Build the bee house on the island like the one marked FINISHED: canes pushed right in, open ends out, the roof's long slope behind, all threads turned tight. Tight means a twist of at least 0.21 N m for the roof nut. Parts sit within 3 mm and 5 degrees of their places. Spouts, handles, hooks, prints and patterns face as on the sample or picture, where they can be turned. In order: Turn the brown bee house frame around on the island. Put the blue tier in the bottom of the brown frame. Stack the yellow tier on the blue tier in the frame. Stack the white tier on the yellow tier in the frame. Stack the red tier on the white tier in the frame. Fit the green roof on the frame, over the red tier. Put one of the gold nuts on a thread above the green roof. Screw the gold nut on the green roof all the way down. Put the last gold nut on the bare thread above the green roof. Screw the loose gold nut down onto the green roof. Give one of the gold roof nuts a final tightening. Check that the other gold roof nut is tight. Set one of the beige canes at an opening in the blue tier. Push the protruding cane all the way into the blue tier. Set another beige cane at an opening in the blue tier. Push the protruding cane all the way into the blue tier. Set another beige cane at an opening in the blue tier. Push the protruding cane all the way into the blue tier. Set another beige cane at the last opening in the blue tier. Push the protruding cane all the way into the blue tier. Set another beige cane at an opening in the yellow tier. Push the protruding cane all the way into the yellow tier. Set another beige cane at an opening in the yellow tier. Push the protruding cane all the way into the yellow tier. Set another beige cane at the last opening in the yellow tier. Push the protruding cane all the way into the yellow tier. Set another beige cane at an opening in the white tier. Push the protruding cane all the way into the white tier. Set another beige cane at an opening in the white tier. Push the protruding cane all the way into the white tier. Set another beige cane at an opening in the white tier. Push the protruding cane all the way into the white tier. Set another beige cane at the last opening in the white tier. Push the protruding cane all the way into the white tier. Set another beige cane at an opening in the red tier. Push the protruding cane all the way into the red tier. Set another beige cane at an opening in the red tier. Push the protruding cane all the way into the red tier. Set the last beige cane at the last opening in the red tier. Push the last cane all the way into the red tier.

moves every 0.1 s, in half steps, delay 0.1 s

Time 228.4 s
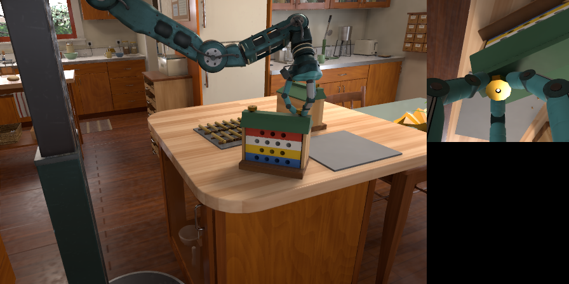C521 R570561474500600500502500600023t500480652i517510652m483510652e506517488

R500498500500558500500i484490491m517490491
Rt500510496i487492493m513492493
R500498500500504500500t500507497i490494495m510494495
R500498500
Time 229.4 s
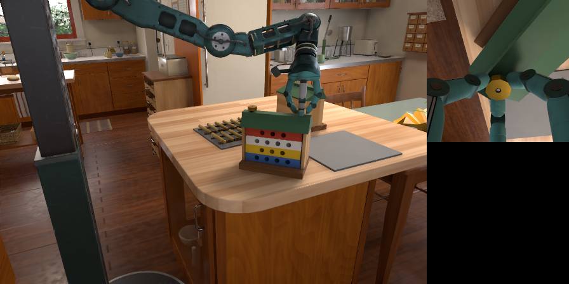C521 R570561474499600500528500596024t500480652i518510652m483510652e510510488

hold
R500496500500492500500t500506498i491494496m509495496
R500496500500478500500t500502499i497498499m503498499
R502496500500448500500t500499500i501500500m499500500
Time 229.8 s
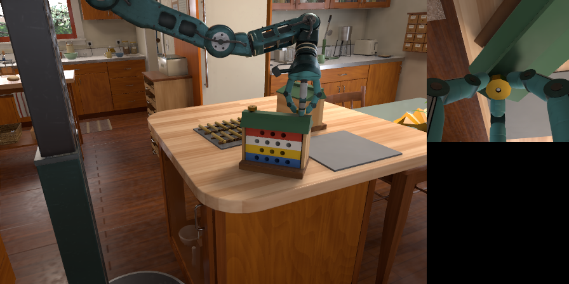C521 R570561474499600500521500598025t500480652i518510652m483510652e509511488

R500496500500418498500t500498500m499501500
R498498500500402498500t500498500i501500499m498501500
R498500500500400500500t500497500i501500499m497502500
R498502498500400500500i501501499
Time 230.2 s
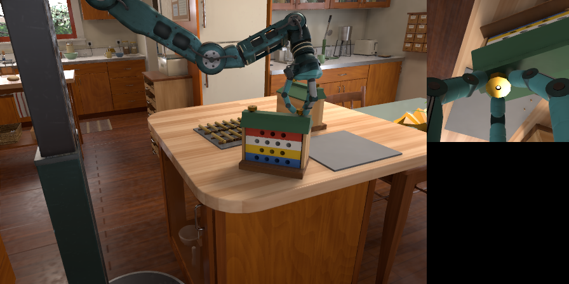C521 R571560475500600500455500589030t500477652i520512652m481511652e501525487

R500502498500400500500
R500502498500400500500t500499500i501501500m498501500
R500500500500408500500t500499500
R498500498500442500500
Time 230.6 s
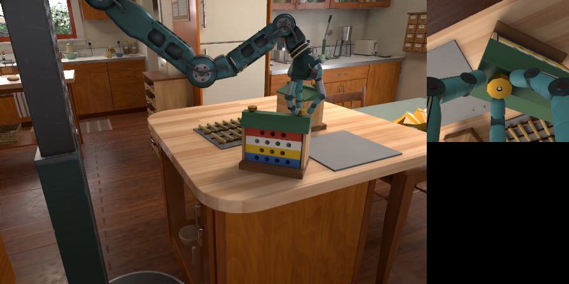C521 R571560474500600500407500536033t500475652i521512652m479512652e495532482

Ri501501500
Ri501501501
Rt500499501
R500500502500500500500
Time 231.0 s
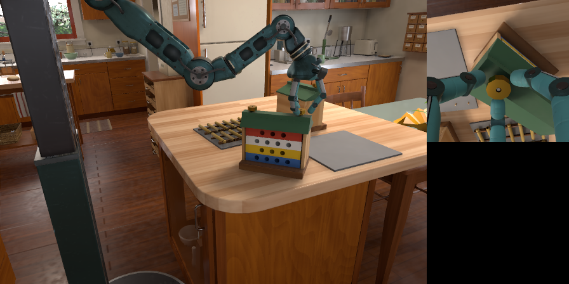C521 R571560474500600500404500528035t500474652i523513652m478513652e495532481

Rm499500500
R500500500500502500500t500505500i496497500m504498500
R500502500500506500500t500506500
R500502500500508500500i495497500
R500502500500510500500t500504499i496498499m503498499
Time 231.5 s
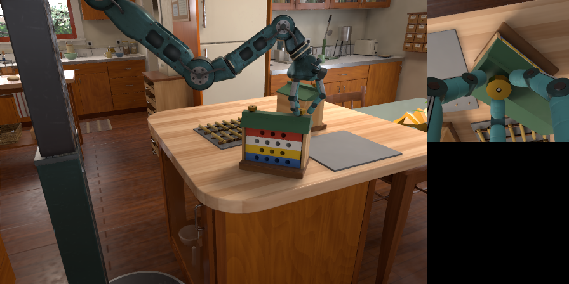C521 R571561474500600500405500530028t500478653i520511653m481511652e495532482

R500500500500530500500t500508496i490494495m509495496
R498500500500566500500t500510495i488493493m512493494
R500500502500590500500t500508497i490494495m510494495
R500500502500598502500t500508497i490494495m512493495
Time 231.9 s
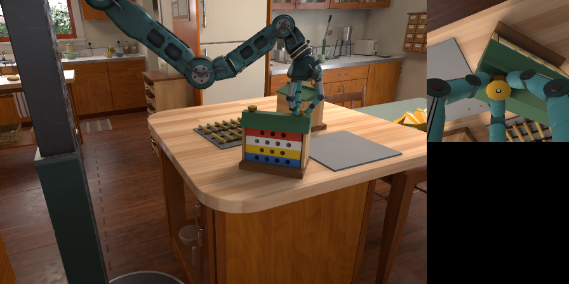C521 R570561474500600501420500561024t500481652i517510652m482511652e497530485

R500498502500600500500t500509496i487493494m514492493
R502498502498602500500
R502498502498600502500
R502498502500600502500i488493494m512493494
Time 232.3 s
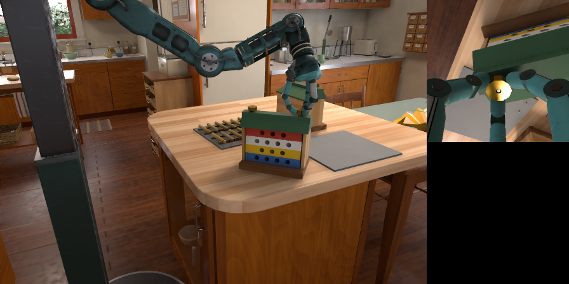C521 R570561474500600500483500599024t500481652i518510652m482510652e505519488

R502498502500578500500
R502498502498538500500
Rt500508496i488494494
hold
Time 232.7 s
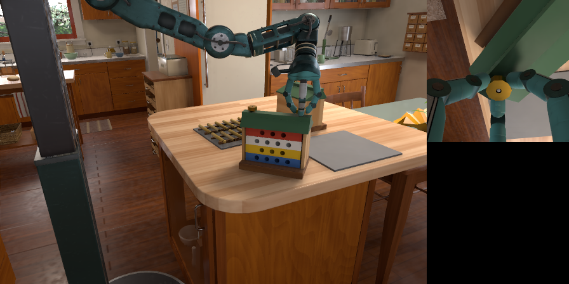C521 R570561474500600499528501596024t500481652i517510652m482510652e510510488

hold
R504498500502492500500t500504498i494497497m506496497
R504496502502478500500t500500501i499500500m500500501
R504496502502446500500t500499500i501500500m499501500
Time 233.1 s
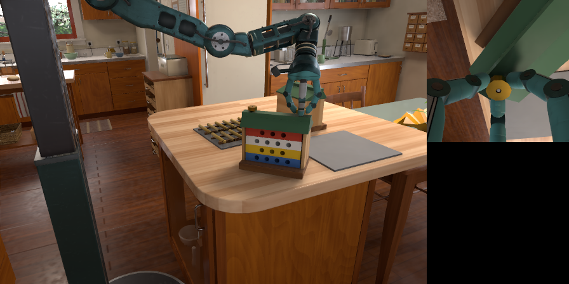C521 R570561474499600500524500597025t500480652i518510652m482510652e509511488

R502498502502416500500t500499500i501501500m498501500
R500500502500402500500t500499499i501501499
R498500500500400500500t500498500i502501500m497502500
R498500498500400498500t500497500i502501500m498501500
